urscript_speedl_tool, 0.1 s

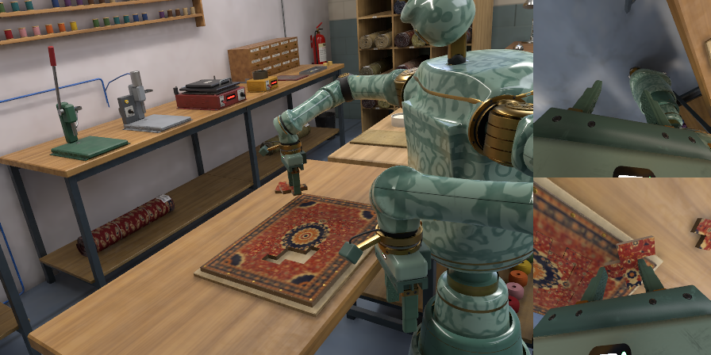R 23 569 1371, 0 100 0, -19 0 98, 54. L 163 498 627, 1 100 0, -8 0 100, 69. Base. Camera 1511, -4 36 93, 99 12 0

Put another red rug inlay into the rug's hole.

speedl(in_tool([0.094, -0.213, -0.006, 0.01, -0.01, -0.56]), a=5) # right
rq_move(154) # right
speedl(in_tool([0.000, 0.000, 0.000, 0.00, 0.00, 0.00]), a=5) # left
rq_move(96) # left
set_base([0.000, 0.000, 0.00])
